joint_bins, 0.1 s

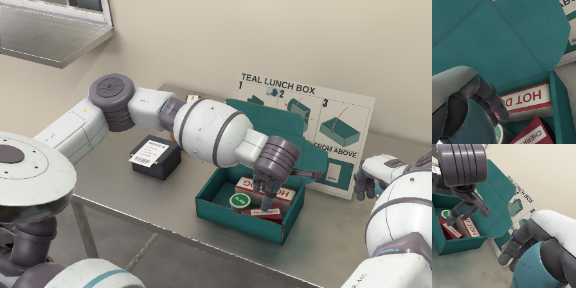R joints 41 125 -12 101 -14 50 115, 639 -495 263, 12 12 -98, 67 72 17, 40, tips 22 28 153, 30 88 155, 6 88 155. L joints 139 -3 -95 89 74 -113 118, 691 -208 109, -7 14 -99, -82 -57 -3, 46, tips 22 -25 153, 30 -91 155, 6 -91 155. Torso joints 273. Base. Camera -163 -670 1023, 65 46 -61, 55 -83 -5

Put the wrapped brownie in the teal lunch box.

128 128 128 128 128 128 128 86 128 128 128 128 128 128 128 128 128 130 131 128 133 129 130 129 105 128 130 128 128 126 127 128 126 127 127 128 128 128
